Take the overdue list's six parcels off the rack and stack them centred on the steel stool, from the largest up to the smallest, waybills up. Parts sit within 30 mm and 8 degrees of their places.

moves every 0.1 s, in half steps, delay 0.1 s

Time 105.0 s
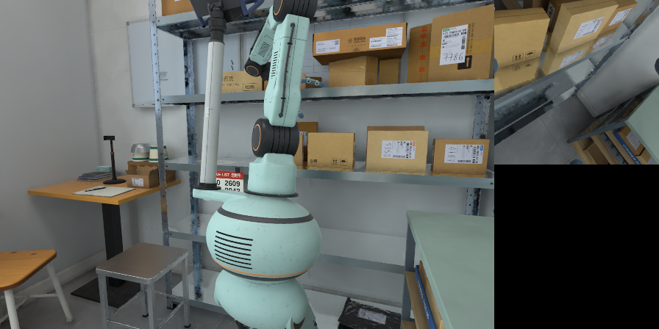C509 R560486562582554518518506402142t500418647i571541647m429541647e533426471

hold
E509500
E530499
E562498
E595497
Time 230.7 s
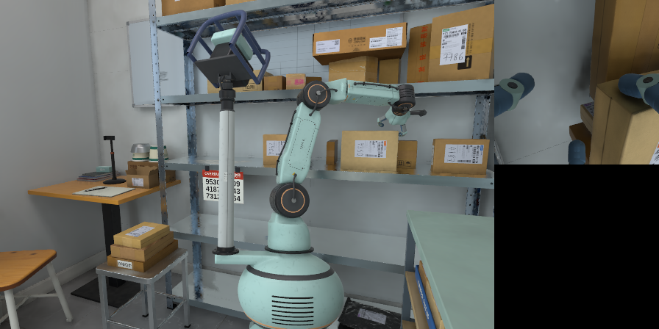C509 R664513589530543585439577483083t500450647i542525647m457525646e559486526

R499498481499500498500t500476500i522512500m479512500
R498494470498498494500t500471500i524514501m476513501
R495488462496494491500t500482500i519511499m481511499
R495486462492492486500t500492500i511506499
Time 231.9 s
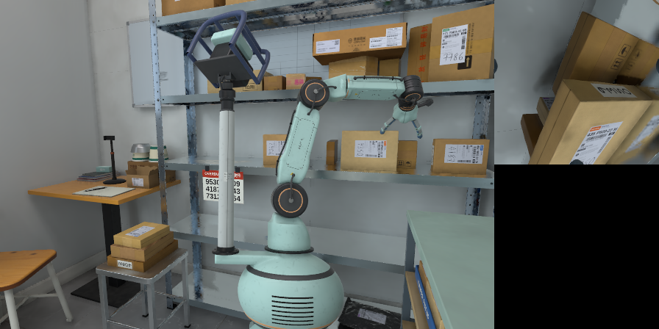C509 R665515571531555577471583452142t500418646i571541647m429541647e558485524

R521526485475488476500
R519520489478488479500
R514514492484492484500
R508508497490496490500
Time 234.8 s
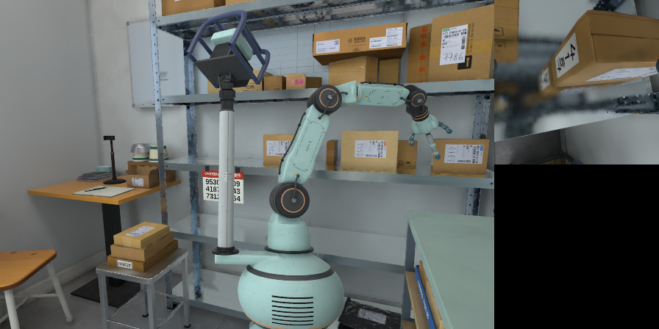C509 R692533560557575534560490421142t500418646i571541647m429541647e569490527

R520506498478486483500
R520506498476486483500
R520504498477486485500
R519504499477486485500
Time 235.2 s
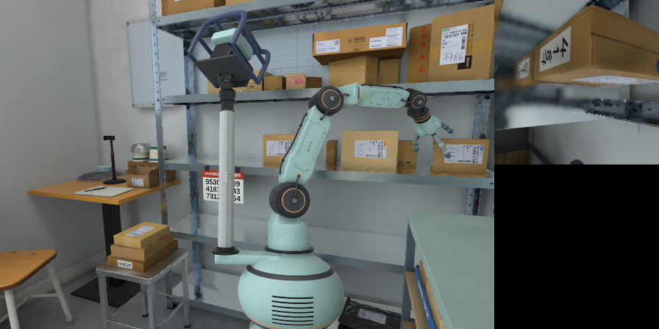C509 R696534559563573527566469431142t500418646i571541647m429541647e571491528

R518504497478488486500
R516504498482490488500
R512502499486492490500
R507502500
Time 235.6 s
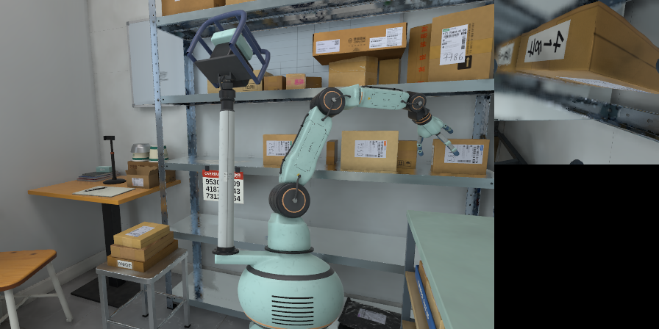C509 R700535559567571523568455442142t500418646i571541647m429541647e572491529

hold
R500500500500500500500
hold
R500500500
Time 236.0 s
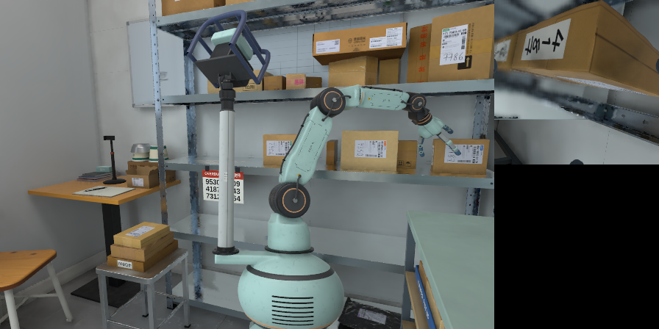C509 R700535559567571522568454443142t500418646i571541647m429541647e572492529

R504502499495498496500
R509502499488494494500
R514502500483490490500
R516502498479488488500
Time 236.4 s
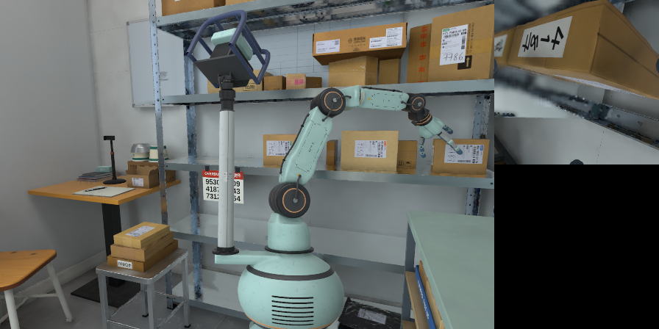C509 R702536558569570520568447450142t500418646i571541647m429541647e573492530

R516502501479488488500
R517500503479488488500
R517498503480488489500
R515498504480490489500
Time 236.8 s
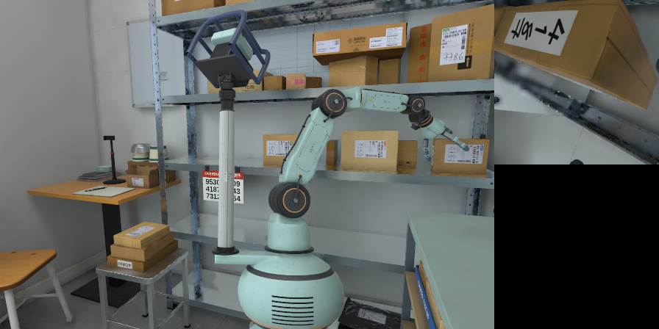C509 R706536558573567516567435465142t500418646i571541647m429541647e575493531

R515496504482490488500
R515496507482490488500
R513498508481490491500
R513500508481490491500
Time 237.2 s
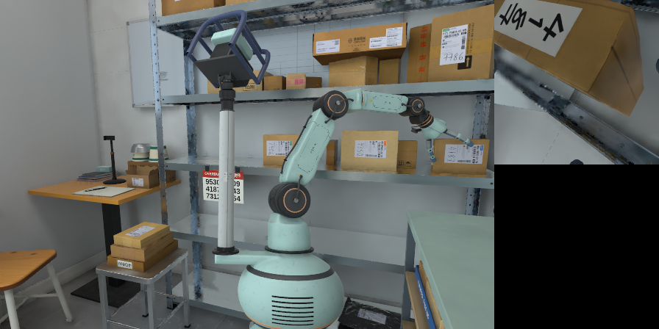C509 R709535559577563512564426481142t500418646i571541647m429541647e576494532

R513502508481490491500
R511504509481490491500
R511504512480488492500
R509504513479490495500
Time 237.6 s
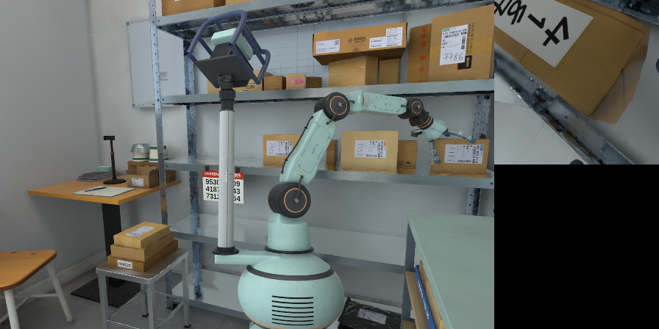C509 R712535561579560510561420497142t500418646i571541647m429541647e578496533

R509502513479490495500
R508502511479490495500
R508500511479490495500
R508498511479492495500
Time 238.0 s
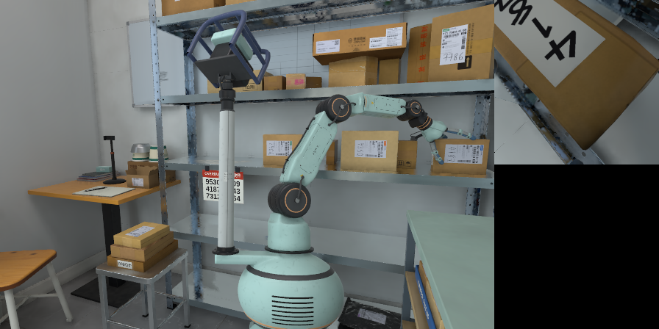C509 R714536564580559506558420514142t500418646i571541647m429541647e580498535

R506498513479492495500
R505500514479490495500
R503500515478490496500
R502500516479492498500
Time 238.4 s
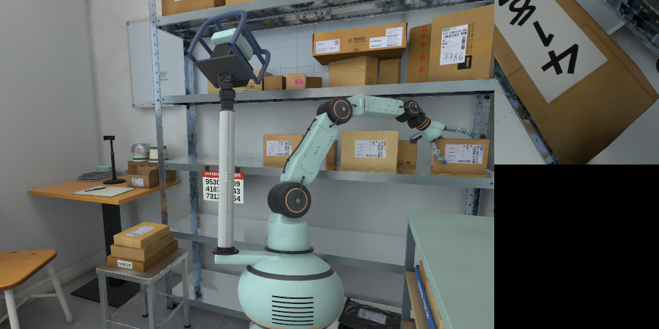C509 R715535567582557503554422531142t500418646i571541647m429541647e581499537

R500500514480492499500
R500502514480492499500
R499506513478492501500
R501508512477492502500
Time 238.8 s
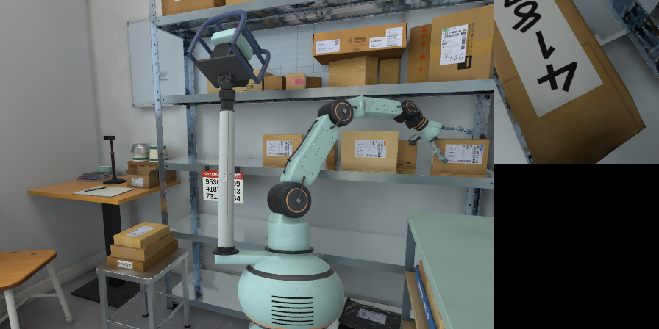C509 R715536570582558499552428546142t500418646i571541647m429541647e583501539

R501508509478492503500
R500510507479492505500
R501512504479492505500
R501512504478494503500
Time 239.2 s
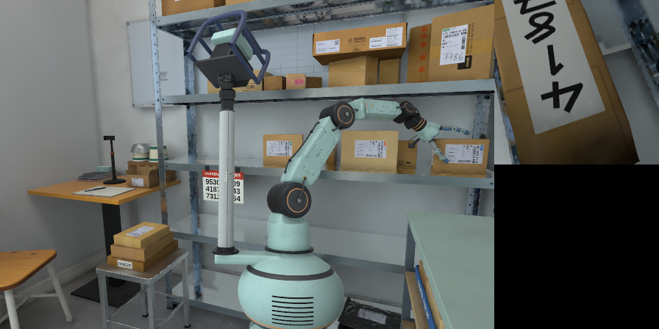C509 R715538571580560494551439561142t500418646i571541647m429541647e585504540

R501508502478494503500
R503506500479494505500
R502506499479492505500
R502502499479492505500
